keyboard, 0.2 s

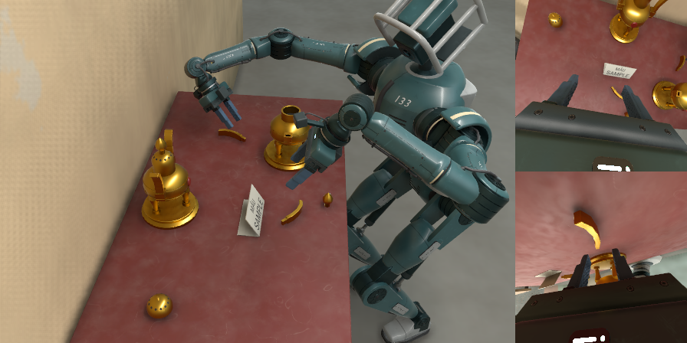R -80 957 1405, 57 76 -32, 49 0 87, 40. L 83 744 896, -55 83 12, 16 -4 99, 80. Base. Camera 1021, 0 64 77, 100 0 0

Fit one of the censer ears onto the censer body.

L> d21 f5 s24 q8
